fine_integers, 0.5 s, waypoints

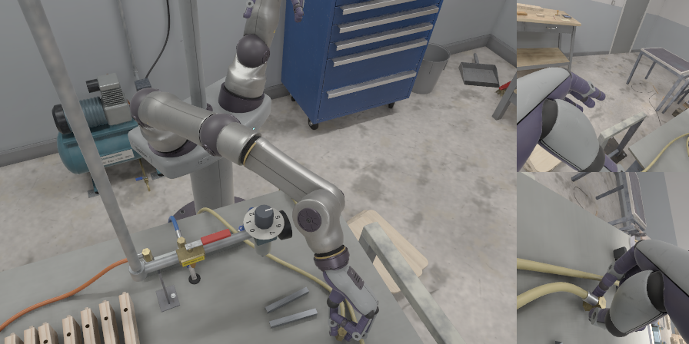R 800 -338 945, 14 -49 -86, 96 27 1, 0, tips 17 37 137, 24 65 138, 5 36 98, -11 30 87. L 253 42 1262, 55 -52 -66, -68 -74 2, 106, tips 17 12 136, 28 -115 137, 5 -116 138, -18 -116 134. Camera 891 -684 1754, -46 49 -74, 72 69 2
80001,-33807,94462,16184,21347,-4360,0,1652,3722,13676,2363,6476,13820,550,3618,9774,-1086,3005,8671,25334,4201,126195,24293,-9332,10969,10560,1653,1209,13575,2840,-11489,13726,550,-11558,13783,-1765,-11606,13377

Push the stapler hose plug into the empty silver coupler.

79910,-33799,95919,16091,21026,-4138,0,1861,5878,12903,2166,4414,12940,550,3398,9076,-1083,2752,7670,25331,4198,126195,24293,-9330,10969,10560,1653,1208,13575,2840,-11489,13726,550,-11558,13783,-1765,-11606,13377
